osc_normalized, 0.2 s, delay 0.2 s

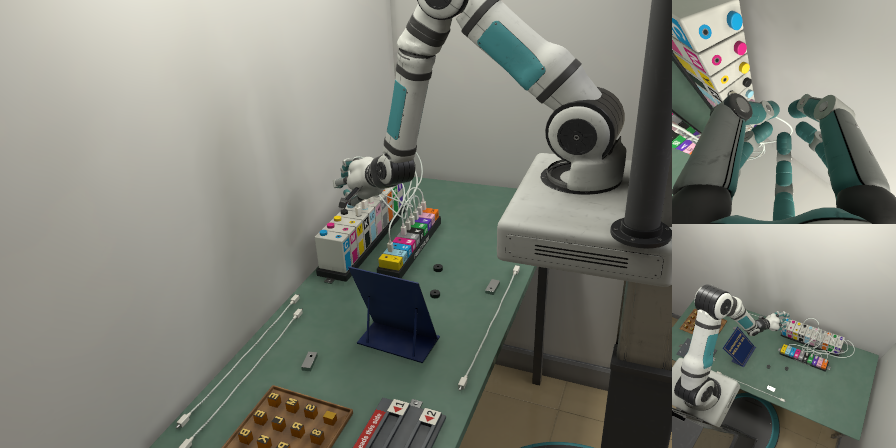R 644 -146 1075, 75 -47 -46, 7 -64 76, 28, tips 0 -22 147, 21 -7 147, 13 18 146, -13 17 147, -21 -7 147. Base. Camera -82 1171 1775, 45 -76 -48, -88 -46 -10

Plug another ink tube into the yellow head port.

[0.017, 0.130, 0.034, 0.141, -0.117, -0.125, 0.65, 0.000, 0.000, 0.000, 0.000, 0.000, 0.000, 0.000, 0.000, 0.000, 0.000, 0.000, 0.000, 0.000, 0.000, 0.000, 0.000, 0.000, 0.000]
